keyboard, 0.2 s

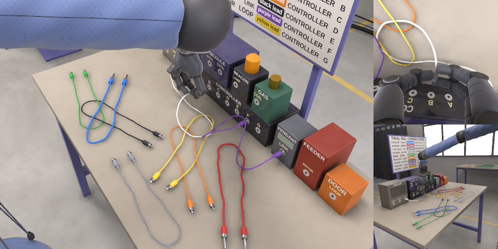R 15 817 984, 6 100 6, -64 -1 77, 4, tips 0 -15 159, 15 10 160, -15 13 160. Base. Camera 874, 0 70 71, 100 0 0

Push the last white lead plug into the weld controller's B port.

> d13 f7 w9 e3 x4 thumb 0 1 -1 index 0 -1 0 middle 0 -2 0
